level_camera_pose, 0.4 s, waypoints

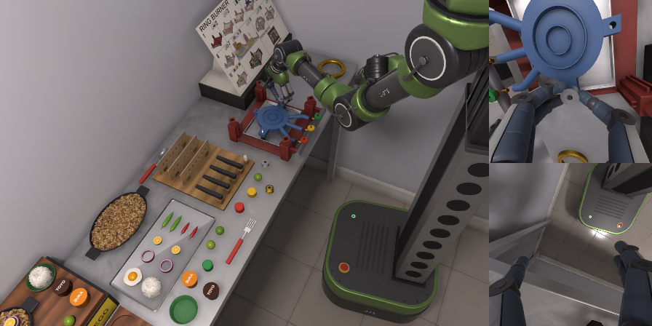R 350 1144 1108, -1 100 1, 5 1 -100, 126, tips 0 -74 145, 12 73 147, -12 73 146. L 39 1077 1085, 10 99 -11, -67 15 73, 17, tips 0 19 145, 12 -14 146, -12 -16 146. Base. Camera 2011, -7 80 59, 100 9 0
R587786527499600501505501400126t500500500i500500500m500500500 L510769521510599489433515573017t500500500i500500500m500500500 B500500500

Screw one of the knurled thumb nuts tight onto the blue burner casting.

R588786527t500499500i500501500 L510769522511599490427515567019t500502500i500498500m500498500
